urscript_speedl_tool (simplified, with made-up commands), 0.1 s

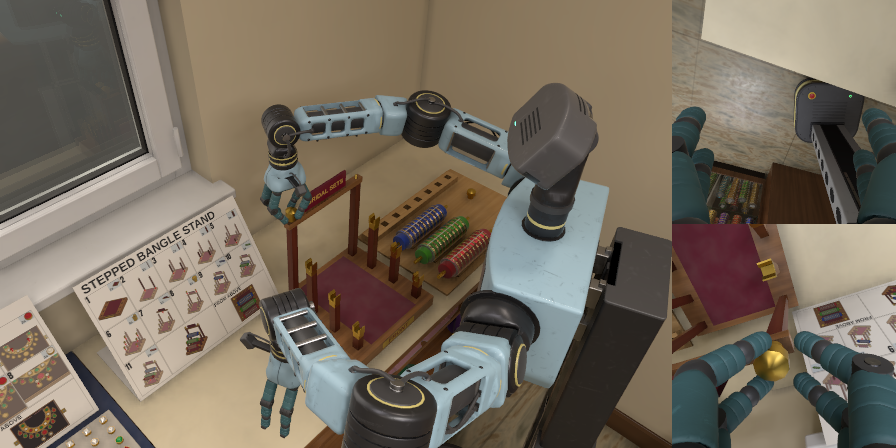R -109 851 998, 0 100 0, -87 0 -49, 16, tips 19 -17 131, 19 15 131, -19 15 131, -19 -16 131. L -76 919 579, 0 100 0, 43 0 90, 112, tips 19 66 131, 19 -66 131, -19 -66 131, -19 66 131. Base. Camera 1174, 0 66 75, 100 0 0

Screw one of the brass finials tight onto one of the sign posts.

right: speedl(in_tool([-0.004, 0.002, -0.020, 0.00, 0.00, 0.00]), a=5)
right: rq_move(215)
right: set_thumb([0.000, 0.000, 0.000])
right: set_index([0.000, 0.000, 0.000])
right: set_middle([0.000, 0.000, 0.000])
right: set_ring([0.000, 0.000, 0.000])
left: speedl(in_tool([0.000, 0.000, 0.000, 0.00, 0.00, 0.00]), a=5)
left: rq_move(0)
left: set_thumb([0.000, 0.000, 0.000])
left: set_index([0.000, 0.000, 0.000])
left: set_middle([0.000, 0.000, 0.000])
left: set_ring([0.000, 0.000, 0.000])
set_base([0.000, 0.000, 0.00])
